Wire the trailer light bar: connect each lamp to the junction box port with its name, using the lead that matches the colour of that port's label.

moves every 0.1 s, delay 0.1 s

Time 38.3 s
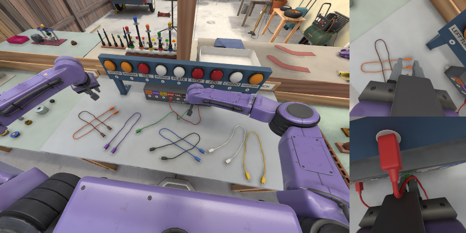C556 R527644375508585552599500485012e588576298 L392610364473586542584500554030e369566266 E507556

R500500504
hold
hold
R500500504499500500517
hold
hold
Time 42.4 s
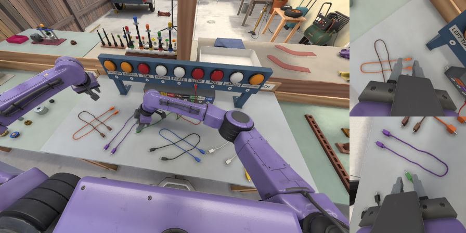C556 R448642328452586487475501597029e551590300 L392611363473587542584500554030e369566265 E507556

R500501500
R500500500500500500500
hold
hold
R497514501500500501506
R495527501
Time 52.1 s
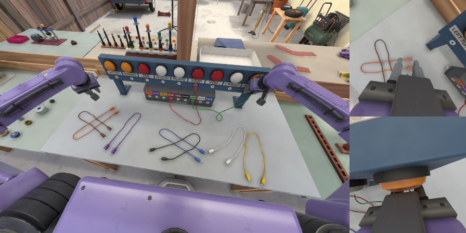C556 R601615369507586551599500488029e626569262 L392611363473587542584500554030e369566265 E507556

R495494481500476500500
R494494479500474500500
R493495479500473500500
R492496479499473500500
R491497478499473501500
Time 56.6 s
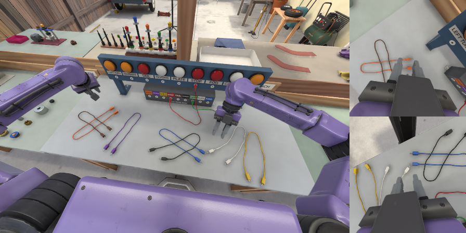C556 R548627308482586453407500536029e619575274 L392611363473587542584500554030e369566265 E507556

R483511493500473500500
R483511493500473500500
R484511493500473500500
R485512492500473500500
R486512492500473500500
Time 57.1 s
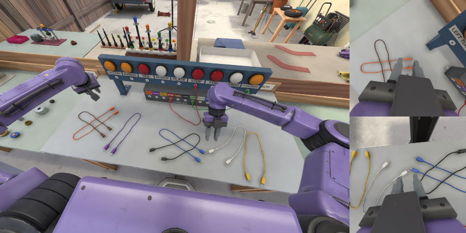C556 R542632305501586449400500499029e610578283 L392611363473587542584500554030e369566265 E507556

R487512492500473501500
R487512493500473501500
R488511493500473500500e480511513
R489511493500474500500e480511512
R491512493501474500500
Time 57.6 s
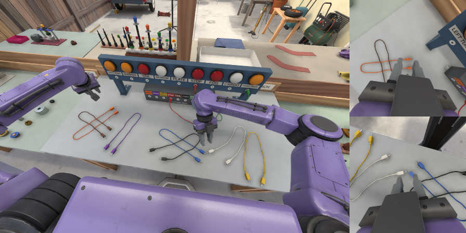C556 R537636302519586453407500463029e602580290 L392611363473587542584500554030e369566265 E507556

R492512494501473500500
R493512495501473500500
R494512496500473500500
R496510497500476500500e487500507
R497509498500480501500e491499505
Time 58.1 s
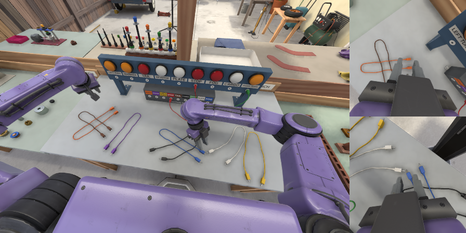C556 R534641300534586463426500432029e595584293 L392611364473587542584500554030e369566265 E507556

R499505499500486501500e495498503
R500504499
hold
R500501500500499500500
R500500500
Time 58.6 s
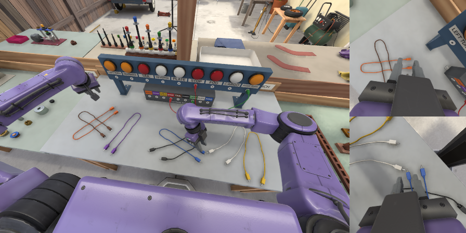C556 R533643300539587469438500422029e592584295 L392611364473587542584500554030e369566265 E507556

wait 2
R503513497500496499500
R505525495500493499500e497511499
R505530494499492499500
R503526497
R501518499
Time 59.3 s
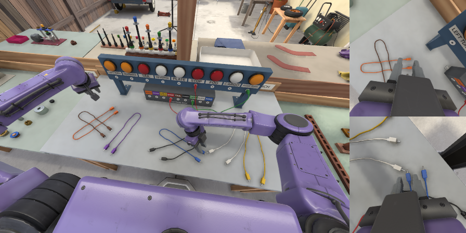C556 R534649299542586471442500418029e592586295 L392611363473587542584500554030e369566265 E507556

R500511500
hold
R500502500
hold
R500500500501500500471
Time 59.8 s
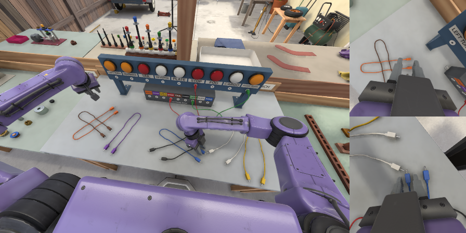C556 R534653298542586471444500417029e591590294 L392611363473587542584500554030e369566265 E507556

hold
hold
hold
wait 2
R500497500500505500500
R501494500500510500500
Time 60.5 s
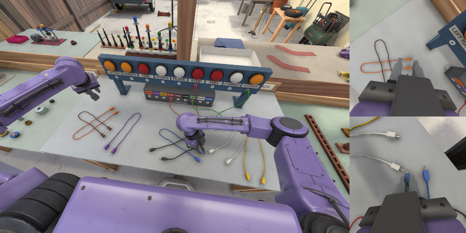C556 R534653298542586472444500417013e591590294 L392611363473587542584500554030e369566265 E507556

R501489501500517500500
R502486502500521500500
R502484504499525500500
R502483505499526500500e514489495
R502484505499527500500
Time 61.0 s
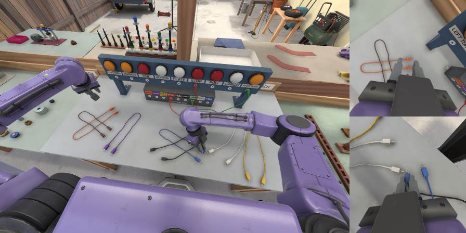C556 R535650299536586464428501431013e594586294 L392611363473587542584500554030e369566265 E507556

R502484506500527500500
R503484507500527500500
R503484508500527500500
R504484509500527500500
R504484509500527500500
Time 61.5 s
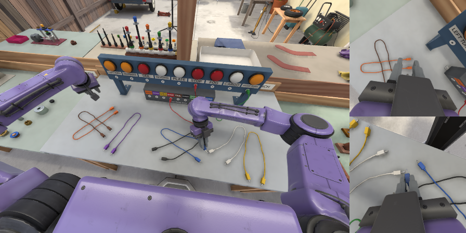C556 R536643301520586453408500461013e599581291 L392611363473587542584500554030e369566265 E507556

R504484510500527500500e515493490
R504485509500526500500
R504486509500526500500
R504486509500526500500
R504486510500527500500
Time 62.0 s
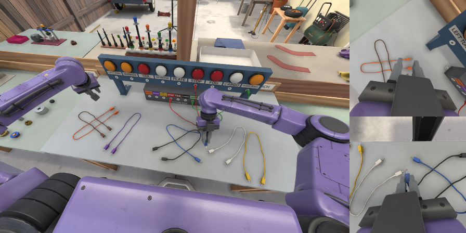C556 R537637305502586449400500497013e606578287 L392611364473587542584500554030e369566265 E507556

R504487510500527500500
R504488510500527500500e516498485
R505488510500527500500
R505488510500527500500
R505489511500527500500
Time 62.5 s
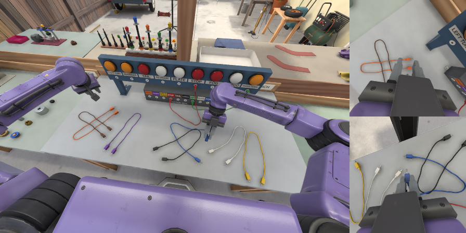C556 R539633309483586452406500533013e612576282 L392612364473587542584500554030e369566265 E507556

R505489512500527500500
R505490513500527500500
R505490514500526500500
R505491515500526500500
R505492517500527500500e511498486
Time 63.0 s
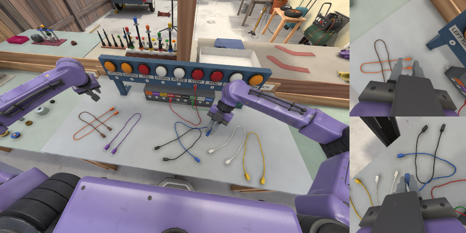C556 R541629314467586461424500565012e618574276 L392612363473587542584500554030e369566265 E507556

R506492518501527500500e509500485
R506493519501527500500
R506493520501527500500
R506494520500527500500
R506495521500527500500
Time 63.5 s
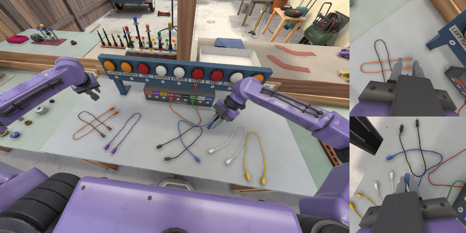C556 R543625321456586476452500588012e622573270 L392611363473587542584500554030e369566265 E507556

R505496521500527500500
R505497521500527500500
R505497520500526500500
R505498519500526500500e505501492
R505499519501527500500
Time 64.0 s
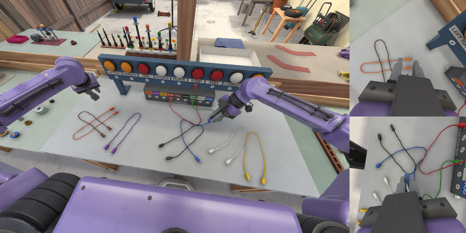C556 R545623329450586493487500599012e624571267 L392611363473587542584500554030e369566265 E507556

R505500518501527500500
R504501517501527500500
R504501516500527500500
R504502515500527500500
R504503515500527500500
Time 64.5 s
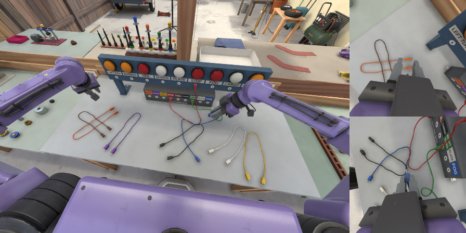C556 R546623336451586512524500597012e625571264 L392611364473587542584500554030e369566265 E507556

R504505515500527500500
R503506515500527500500
R503506515500526500500e498501504
R503507516500526500500e498500504
R503508517500527500500e496501508
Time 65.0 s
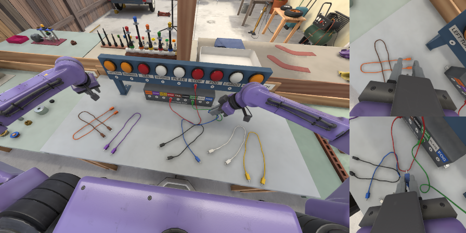C556 R548625342459587528557500582012e625569264 L392611364473587542584500554030e369566265 E507556

R503510517501527500500
R502511517501527500500
R503513518500527500500
R502513519500527500500
R503514520500527500500
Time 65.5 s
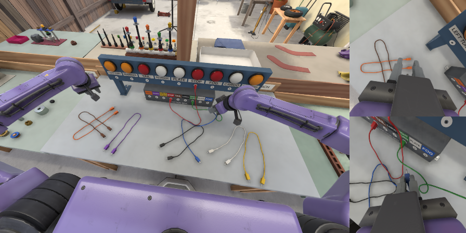C556 R549630349472587541583500556012e623570268 L392612364473587542584500554030e369566265 E507556

R503515520500527500500
R503516521500527500500
R503518521500527500500e481503524
R502519521500527500500e478506526
R502521521501527500500e479507524
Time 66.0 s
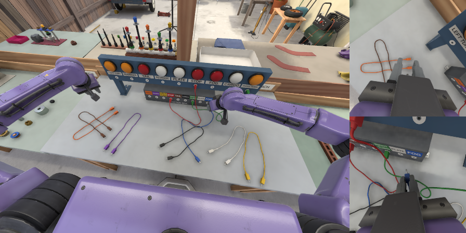C556 R550636357488587548597500523012e617569276 L392611363473587542584500554030e369566265 E507556

R502520521501526500500e476507525
R502518517501522500500e480506520
R501514513500517500500
R501509507500511500500
hold
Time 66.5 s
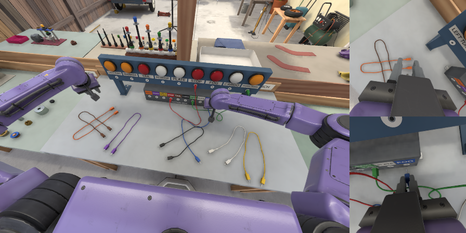C556 R551643364505587550600500490012e609572284 L392611363473587542584500554030e369566265 E507556

hold
hold
hold
R501500504501500500500
R501500507502500499500
R502500509
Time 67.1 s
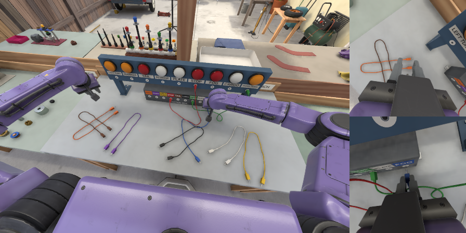C556 R551644365507587549599500485012e608572286 L392611363473587542584500554030e369566265 E507556

R501500509
R501499510
R501499511
R502499514
R503500517
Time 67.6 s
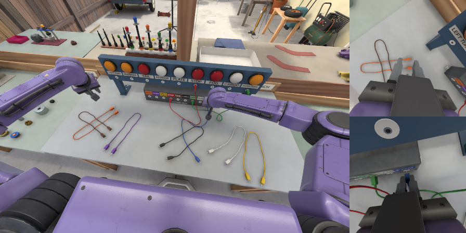C556 R551645369508586550599499485012e606572287 L392611364473587542584500554030e369566265 E507556

R503500516502499500500
R503500516504499500500
R502500513506500499500
R502500512507500499500
R502500508504500500500
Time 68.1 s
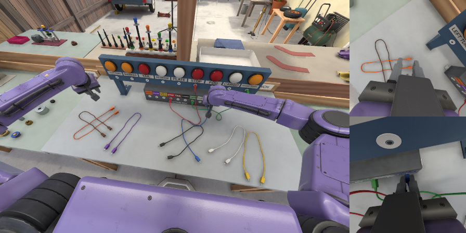C556 R552645372507586550599500486012e605572290 L392611364473586542584500554030e369566267 E507556

R501499504500500501500e503502498
hold
hold
hold
R500500504
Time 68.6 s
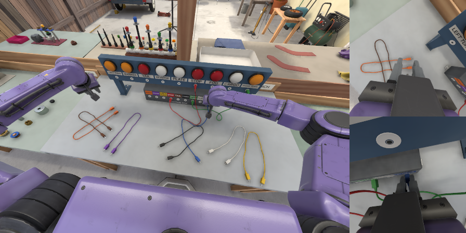C556 R552644371507586550599500486012e605572288 L392611364473587542584500554030e369566266 E507556

hold
hold
R500500504501500500517
hold
hold
hold
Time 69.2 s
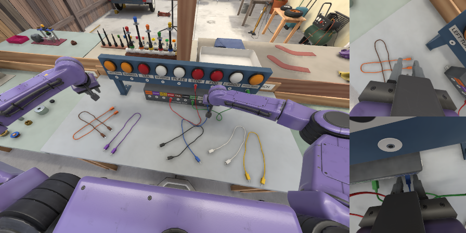C556 R552644372507586551599500486029e605572288 L392611363473587542584500554030e369566265 E507556

R500498497500497500500
R500496494500493500500
R500493490500487500500
R500491485500481500500
R498489481500477500500
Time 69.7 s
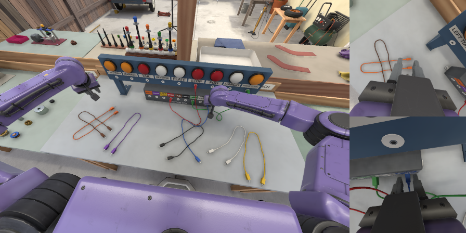C556 R552643370503586551600500494029e607572286 L392611363473587542584500554030e369566265 E507556

R498488478500475500500
R497488477500474500500e522499477
R497489477500473500500e521502477
R496489477500473500500
R495489476500473500500
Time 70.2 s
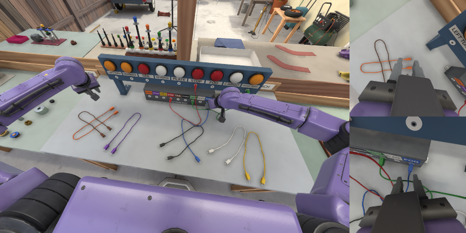C556 R551639362486586549596500528029e616571278 L392611364473587542584500554030e369566265 E507556

R495490475500473500500
R495490475500473500500
R495491475500473500500
R494492475499473500500e511503483
R495493476499473500500
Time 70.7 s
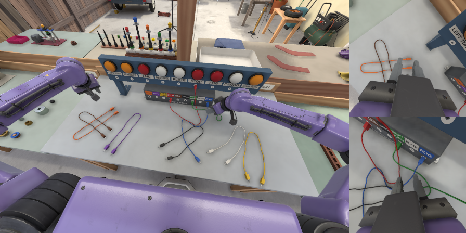C556 R549635352469586541580499560029e622571270 L392612364473587542584500554030e369566265 E507556

R494493476499473500500
R494493477500473500500
R494494478500473500500
R494495479500473500500
R494495481500473500500
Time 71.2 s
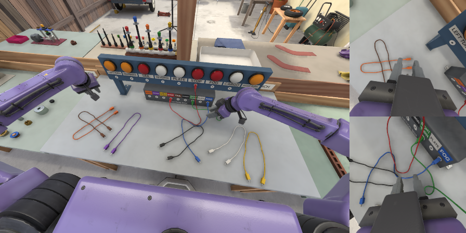C556 R546632343457586527553500585029e625571265 L392611364473587542584500554030e369566265 E507556

R494495482500473500500
R494496482500473500500e499504503
R493496482500473500500e498505504
R493497481499473500500
R493498481499474500500
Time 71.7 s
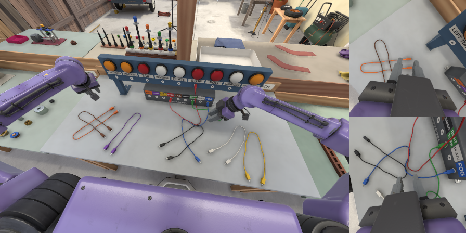C556 R544630335450586510519499598029e625572265 L392611363473587542584500554030e369566265 E507556

R493498480500474500500
R492498479500474500500
R492499477500473500500
R492499477500473500500
R492500476500473500500
